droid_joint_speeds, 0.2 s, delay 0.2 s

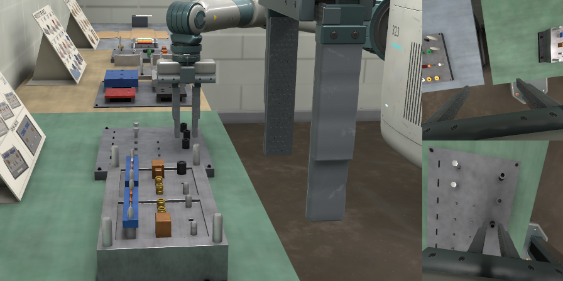R joints 87 76 -88 125 -91 90 -41, 457 -415 40, 0 0 -100, -100 0 0, 29. L joints 127 76 -97 107 -72 115 -145, 446 503 278, 0 0 -100, 0 -100 0, 128. Torso joints 663. Base. Camera 570 937 435, -12 -95 -29, -99 12 1

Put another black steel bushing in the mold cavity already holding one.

[0.04, 0.00, -0.17, -0.01, -0.07, -0.11, 0.00, 0.77, 0.00, 0.00, 0.00, 0.00, 0.00, 0.00, 0.00, 0.00, 0.002, 0.000, 0.000, 0.00]
